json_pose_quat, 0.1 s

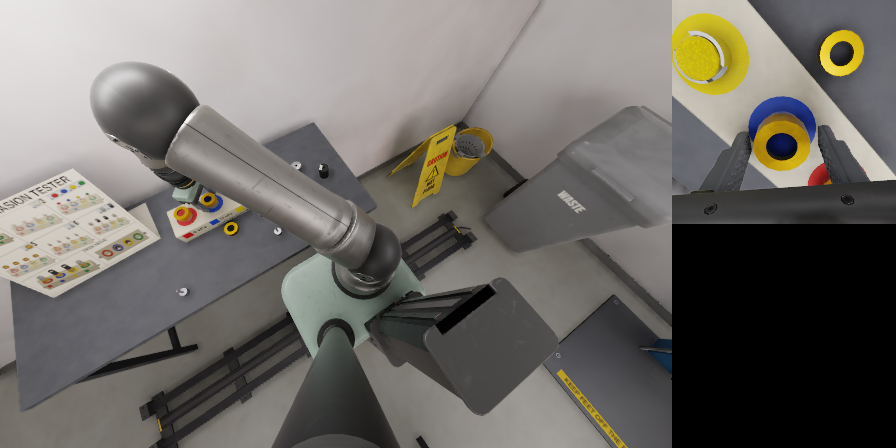R 506 295 86, 0 0 -100, -79 61 0, 60. Base. Camera -20 120 753, 31 -20 -93, -53 -85 0
{"arm": {"position": [0.506, 0.295, 0.086], "rotation": [0.000, -0.442, 0.897, 0.001], "gripper": 0.060}, "base": [0.000, 0.000, 0.000]}

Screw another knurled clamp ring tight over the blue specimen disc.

{"arm": {"position": [0.506, 0.294, 0.086], "rotation": [0.000, -0.587, 0.809, 0.001]}}
